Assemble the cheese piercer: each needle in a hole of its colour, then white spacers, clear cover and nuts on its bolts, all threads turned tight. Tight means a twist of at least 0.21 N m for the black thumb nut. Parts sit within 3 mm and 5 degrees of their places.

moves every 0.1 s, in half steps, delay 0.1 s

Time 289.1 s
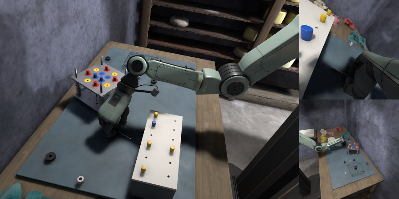C541 R485649372500600500438500422000t522541628i525567630m508552585r487549576e586596395

R500476500t500504499m500500496r500500497
R500470500m500500496r500501497
R498470501500502500500
R499478498500506500500m500501498r500501498
R499498498500508500500
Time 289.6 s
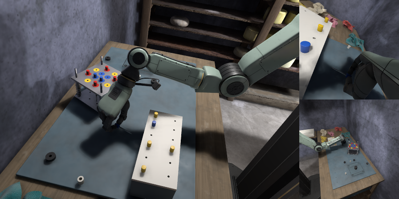C541 R485642372500600500437500423000t522541628i525567631m508552579r487550571e585596395

R499524498500508500500r500501498
R499536498
R502530499
R502522499
R500520500
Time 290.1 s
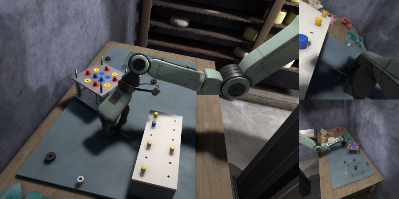C541 R485648372500600500433500425000t522541628i525567631m508553578r487551569e587597394

R500516500
hold
hold
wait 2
Rt500502499i500498499
Rt500501500i500499500
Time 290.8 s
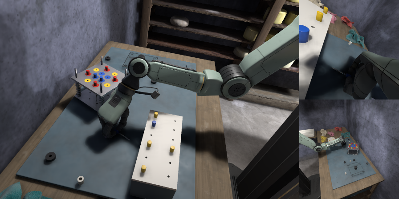C541 R485651372500600500433500425000t522541628i525567631m508553578r487551569e587597394

Rt500499500i500501500
Rt500499500
Rt500499500i500501500
Rt500498500i500501500
Rt500495500i499505500m500500501r500500501
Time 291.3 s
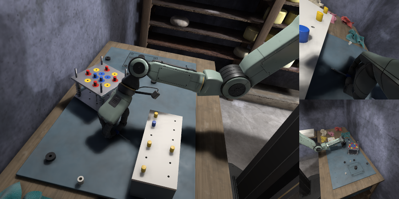C541 R485651372500600500433500425002t522540629i525569631m508553578r487551569e587597394

Rt500494500i499508499m500499505r500499505
Rt500497500m500500507r500498507
Rm500500507r500499507
Rt500501500m500500506r500499505
Rr500500503
